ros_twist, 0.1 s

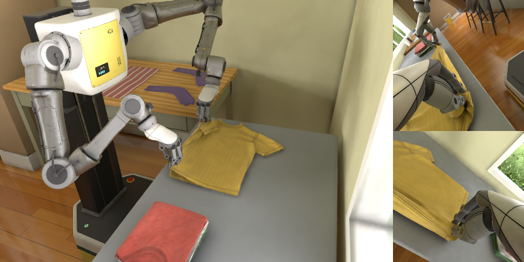R 500 -190 69, 0 0 -100, 100 6 0, 0, tips 18 45 133, 25 60 136, 7 59 135, -11 53 131. L 474 146 54, 0 0 -100, 0 100 0, 0, tips 18 -45 133, 25 -60 135, 7 -60 135, -11 -55 132. Base. Camera 969 -893 700, -39 76 -53, 90 43 -5

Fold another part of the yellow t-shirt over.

right_twist: {linear: {x: 0.014, y: 0.000, z: 0.010}, angular: {x: 0.00, y: 0.00, z: 0.00}}
right_gripper: {position: 0.000}
right_thumb: {thumb_x: 0.000, thumb_y: 0.000, thumb_z: 0.000}
right_index: {index_x: 0.000, index_y: 0.000, index_z: 0.000}
right_middle: {middle_x: 0.000, middle_y: 0.000, middle_z: 0.000}
right_ring: {ring_x: 0.000, ring_y: 0.000, ring_z: 0.000}
left_twist: {linear: {x: 0.022, y: 0.007, z: 0.010}, angular: {x: 0.00, y: 0.00, z: 0.00}}
left_gripper: {position: 0.000}
left_thumb: {thumb_x: 0.000, thumb_y: 0.000, thumb_z: 0.000}
left_index: {index_x: 0.000, index_y: 0.000, index_z: 0.000}
left_middle: {middle_x: 0.000, middle_y: 0.000, middle_z: 0.000}
left_ring: {ring_x: 0.000, ring_y: 0.000, ring_z: 0.000}
cmd_vel: {linear: {x: 0.000, y: 0.000}, angular: {z: 0.00}}
